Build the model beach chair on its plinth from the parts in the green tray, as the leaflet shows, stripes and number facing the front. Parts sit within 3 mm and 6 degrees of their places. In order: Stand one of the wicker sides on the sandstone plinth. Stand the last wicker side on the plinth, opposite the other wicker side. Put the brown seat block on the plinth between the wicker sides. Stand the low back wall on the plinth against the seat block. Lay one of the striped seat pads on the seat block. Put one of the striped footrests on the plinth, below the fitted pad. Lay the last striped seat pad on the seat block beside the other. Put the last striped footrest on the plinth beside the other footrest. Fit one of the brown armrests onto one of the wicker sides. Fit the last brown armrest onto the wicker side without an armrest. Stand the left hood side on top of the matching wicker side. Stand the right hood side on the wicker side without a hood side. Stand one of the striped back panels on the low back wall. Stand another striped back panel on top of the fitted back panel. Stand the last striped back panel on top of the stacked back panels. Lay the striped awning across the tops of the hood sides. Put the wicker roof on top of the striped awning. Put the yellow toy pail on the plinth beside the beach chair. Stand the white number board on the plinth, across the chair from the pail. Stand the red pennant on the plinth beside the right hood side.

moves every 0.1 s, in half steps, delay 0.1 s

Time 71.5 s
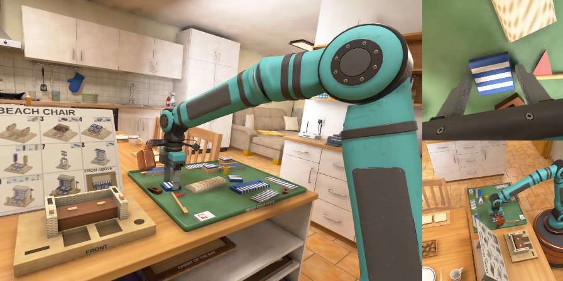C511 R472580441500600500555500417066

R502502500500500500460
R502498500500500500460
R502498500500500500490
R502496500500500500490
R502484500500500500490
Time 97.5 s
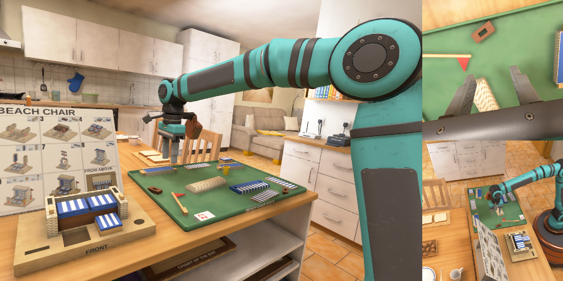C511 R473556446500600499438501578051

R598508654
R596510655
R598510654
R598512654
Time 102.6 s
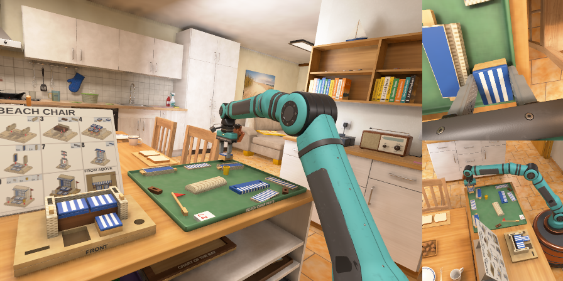C511 R525569532500600500435500576045

R465450378500474500500
R456454356500468500500
R450460341500464500500
R445466335500462500500
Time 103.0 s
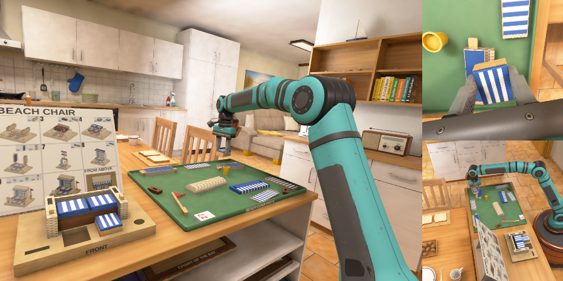C511 R518562511500600500424500565045

R442470334500462500500
R440472334498462500500
R438474335498462500500
R436476335498460502500
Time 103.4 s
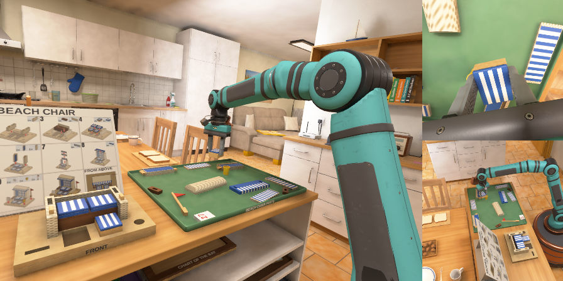C511 R508558484501600500412500547045

R434478335498460502500
R430480336498460502500
R428482336500462500500
R427482339500462500500
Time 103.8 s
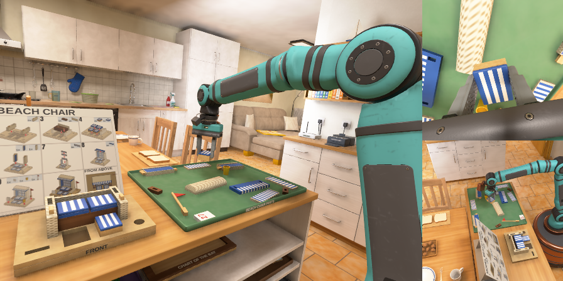C511 R497555458500600500403500526045

R425482339498462500500
R425484339498460500500
R423486340498460500500
R421486340498460502500
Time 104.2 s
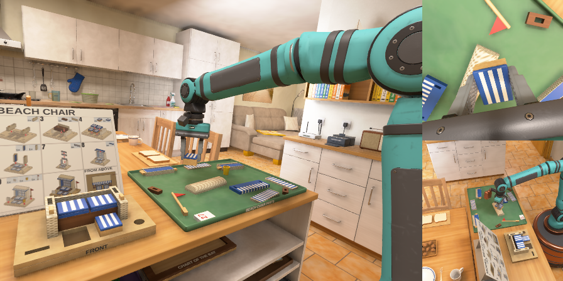C511 R485553432501600501400501504045

R417488343498462502500
R415488343498462502500
R414490345498462500500
R412490346498462500500
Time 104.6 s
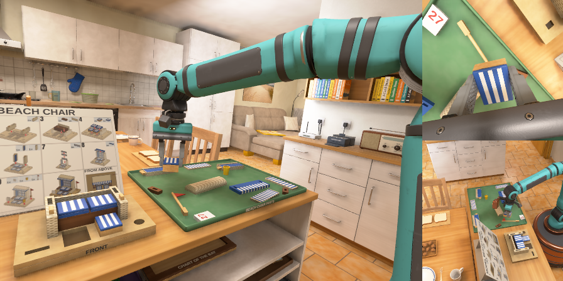C511 R472551407500600501402501483045

R410492346498462500500
R408496346498460502500
R406498347498460502500
R405500351498462502500
